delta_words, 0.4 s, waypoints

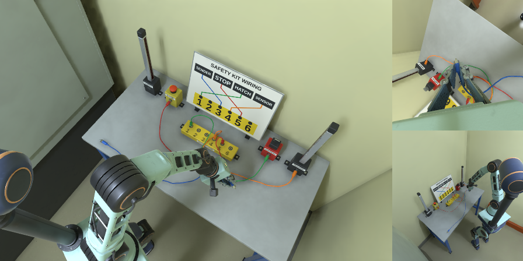R 145 1083 336, 47 88 1, -84 45 -30, 13. Base. Camera 2088, 1 89 46, 100 -1 0

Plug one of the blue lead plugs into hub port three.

R left 35 up 12 away 97 tipaway 22 cw 13 tipleft 6 close 12 B500500500
